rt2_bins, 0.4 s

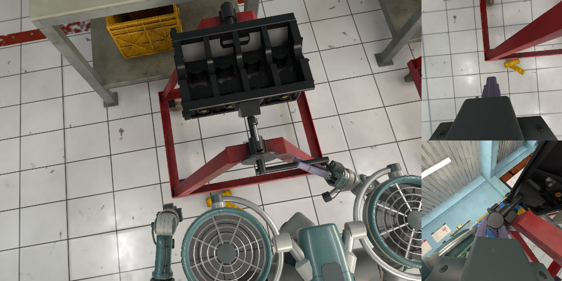R 343 -2 718, 39 84 37, 68 0 -73, 18. L 302 426 472, 30 1 -95, 0 -100 -1, 0. Camera 160 241 1690, 30 1 -96, -16 -98 -6

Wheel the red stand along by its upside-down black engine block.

0 128 102 128 128 128 128 255 128 127 128 128 128 128 255
